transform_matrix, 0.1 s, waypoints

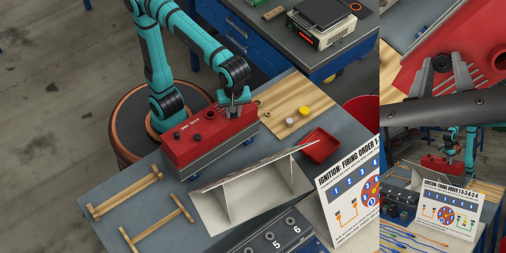R 554 -4 195, 0 0 -100, -51 -86 0, 27. Camera 1324 -681 1553, -49 31 -81, 61 79 -7
matrix: 0.858 -0.514 0.001 0.554 -0.514 -0.858 0.001 -0.004 0.000 -0.001 -1.000 0.195; gripper: 0.027

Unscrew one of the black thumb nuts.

matrix: 0.956 -0.293 -0.001 0.554 -0.293 -0.956 0.001 -0.004 -0.001 -0.001 -1.000 0.197; gripper: 0.000
